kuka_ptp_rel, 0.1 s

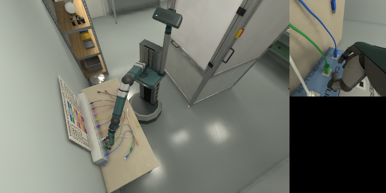R joints -15 64 67 -12 -65, 840 190 77, 70 -38 -61, 47 88 0, 18, tips 17 24 107, 17 70 108, 6 44 73. Torso joints 621. Base. Camera 855 617 1283, -44 -32 -84, -60 80 1

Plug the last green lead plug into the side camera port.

PTP_REL {A1 0.01, A2 0.10, A3 -0.10, A4 0.02, A5 0.00}
GRIP(17.8)
SET_middle({middle_x 0.0, middle_y 0.1, middle_z 1.1})
